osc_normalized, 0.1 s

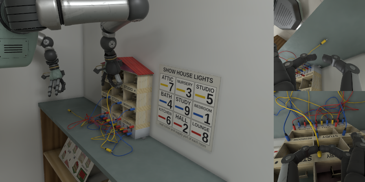R 529 -48 242, 24 9 -97, 3 99 10, 1, tips 0 -11 129, 23 85 142, 0 8 131, -23 88 140. L 427 387 130, 16 -20 -96, 75 66 -1, 12, tips 0 16 129, 23 -102 129, 0 -14 131, -23 -103 129. Base. Camera -169 -1054 542, 62 74 -25, 77 -63 4

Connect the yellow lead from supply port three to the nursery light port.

[0.019, -0.001, 0.004, 0.000, -0.004, -0.002, 0.99, 0.000, 0.000, 0.000, 0.000, -0.007, 0.001, 0.000, 0.000, 0.000, 0.000, -0.007, 0.005, 0.000, 0.000, 0.000, 0.000, 0.000, 0.000, 0.81, 0.000, 0.000, 0.000, 0.000, 0.000, 0.000, 0.000, 0.000, 0.000, 0.000, 0.000, 0.000, 0.000, 0.000, 0.000]
